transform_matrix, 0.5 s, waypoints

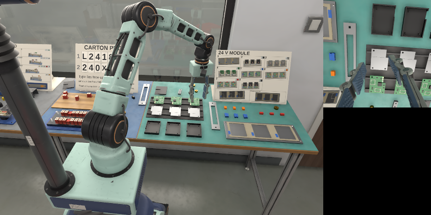R 494 -303 140, 0 0 -100, -33 94 0, 55. Base. Camera -451 -235 746, 80 10 -59, 11 -99 -2
matrix: -0.943 -0.333 -0.002 0.494 -0.333 0.943 0.004 -0.303 0.001 0.005 -1.000 0.140; gripper: 0.055
base: 0.000 0.000 0.000

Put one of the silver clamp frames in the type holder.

matrix: -1.000 -0.021 0.001 0.530 -0.021 1.000 -0.003 -0.399 -0.001 -0.003 -1.000 0.110
